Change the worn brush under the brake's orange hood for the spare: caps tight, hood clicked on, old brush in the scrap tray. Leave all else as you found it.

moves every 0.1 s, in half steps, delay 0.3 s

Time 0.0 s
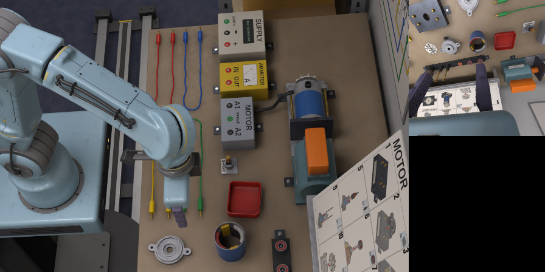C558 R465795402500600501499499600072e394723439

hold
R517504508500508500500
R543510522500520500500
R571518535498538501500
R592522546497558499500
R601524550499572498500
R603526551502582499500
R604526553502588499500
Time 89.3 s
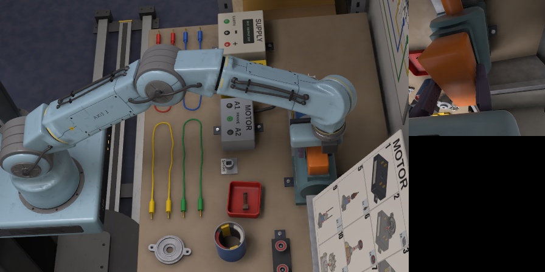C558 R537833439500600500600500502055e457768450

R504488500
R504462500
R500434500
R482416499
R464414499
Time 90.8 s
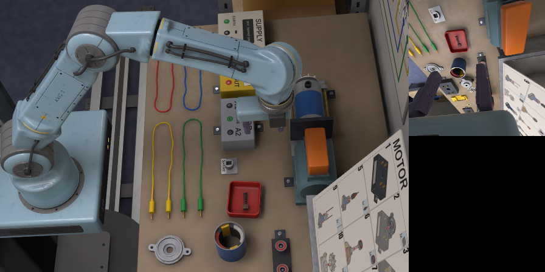C558 R510805439501600500600499502056e431740453

hold
hold
hold
hold
hold
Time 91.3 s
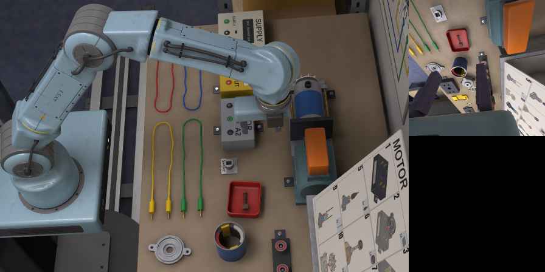C558 R510805439500600500600500502056e430739453

hold
hold
hold
hold
hold
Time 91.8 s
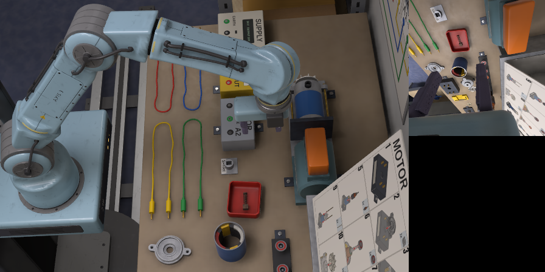C558 R510805439500600500600500502056e430740453

done
